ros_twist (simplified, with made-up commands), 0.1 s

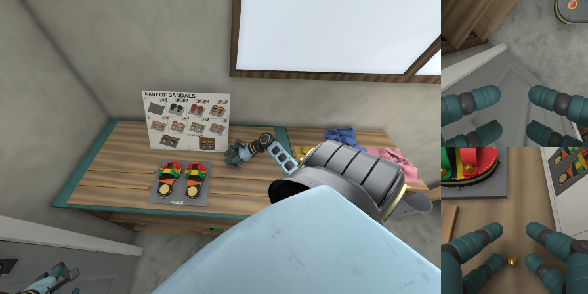R 414 -357 893, 52 54 -66, 72 -70 0, 22, tips 18 -19 131, 19 19 131, -19 19 131, -19 -19 131. L 343 315 962, 17 0 -98, -98 0 -17, 22, tips 19 19 109, 19 -19 109, -19 -19 109, -19 19 109. Base. Head -40 53. Camera 108 -48 1565, 46 -39 -80, -64 -77 0

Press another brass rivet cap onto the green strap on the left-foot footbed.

right_twist: {linear: {x: 0.012, y: 0.003, z: -0.006}, angular: {x: -0.41, y: 0.41, z: 0.01}}
right_gripper: {position: 0.022}
right_thumb: {thumb_x: 0.000, thumb_y: 0.000, thumb_z: 0.000}
right_index: {index_x: 0.000, index_y: 0.000, index_z: 0.000}
right_middle: {middle_x: 0.000, middle_y: 0.000, middle_z: 0.000}
right_ring: {ring_x: 0.000, ring_y: 0.000, ring_z: 0.000}
left_twist: {linear: {x: 0.000, y: 0.000, z: 0.000}, angular: {x: 0.00, y: 0.00, z: 0.00}}
left_gripper: {position: 0.021}
left_thumb: {thumb_x: 0.000, thumb_y: 0.000, thumb_z: 0.000}
left_index: {index_x: 0.000, index_y: 0.000, index_z: 0.000}
left_middle: {middle_x: 0.000, middle_y: 0.000, middle_z: 0.000}
left_ring: {ring_x: 0.000, ring_y: 0.000, ring_z: 0.000}
cmd_vel: {linear: {x: 0.000, y: 0.000}, angular: {z: 0.00}}
head: {pan: 0.00, tilt: 0.00}
